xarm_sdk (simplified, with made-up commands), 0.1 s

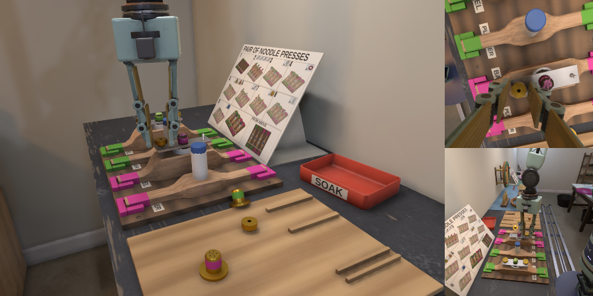R 548 -34 100, 0 0 -100, 93 -36 0, 35. Camera 398 -697 329, 38 85 -37, 90 -42 -3
arm.set_servo_cartesian([548.0, -34.2, 100.3, 179.9, -0.1, 69.1])
arm.set_gripper_position(168)

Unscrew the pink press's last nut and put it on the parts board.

arm.set_servo_cartesian([547.8, -34.0, 100.4, 179.9, -0.1, 49.6])
